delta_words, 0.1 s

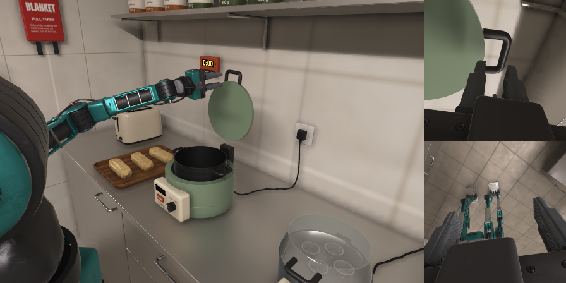R -97 254 93, 0 100 0, -4 0 -100, 94. L 25 154 1005, 82 -10 57, -7 -99 -7, 26. Camera 628, 1 37 93, 100 -2 0

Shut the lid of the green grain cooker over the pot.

R right 0 L right 8 up 13 away 5 tipaway 2 cw 1 tipright 2
